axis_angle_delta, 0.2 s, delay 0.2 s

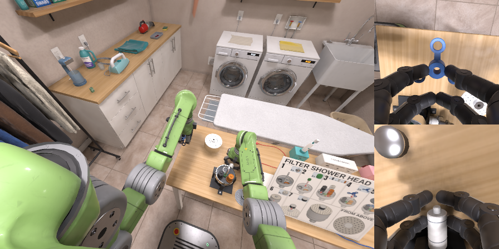R 532 -115 883, 0 0 -100, -27 -96 0, 3, tips 18 -12 143, 18 7 142, -18 19 146, -18 -18 146. L 493 160 1070, 0 0 -100, 100 5 0, 17, tips 18 16 146, 18 -17 146, -18 -7 143, -18 6 143. Base. Camera 106 24 1685, 60 20 -77, 32 -95 0

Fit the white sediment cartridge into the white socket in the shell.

right position: -0.7 -3.8 1.5; rotation: -0.18 -0.64 0.75 8.2; gripper: 1.8; thumb: 0.0 -0.5 0.3; index: 0.0 0.9 0.5; middle: 0.0 -0.2 0.1; ring: 0.0 0.3 0.0
left position: 0.0 0.0 0.0; gripper: 0.2; thumb: 0.0 -1.0 -0.4; index: 0.0 1.5 -0.6; middle: 0.0 0.4 -0.2; ring: 0.0 -0.5 -0.2
base: 0.0 0.0 0.0
